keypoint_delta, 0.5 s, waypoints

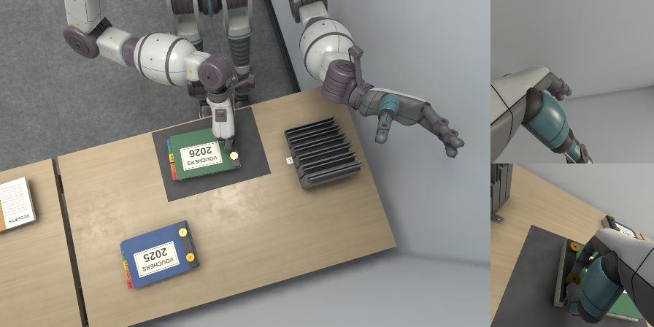R -51 1144 320, 2 100 -3, -2 -3 -100, 8, tips 24 37 133, 27 76 135, 9 56 78. L 339 665 175, -7 -56 -83, -100 -2 10, 119, tips 21 14 152, 30 -130 154, 6 -130 154. Base. Camera 1189, 1 98 19, 100 -1 0

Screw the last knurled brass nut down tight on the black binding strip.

R503500503505500489477499508t500499500i500499500m500500501 L500501499t500500500 B500500500
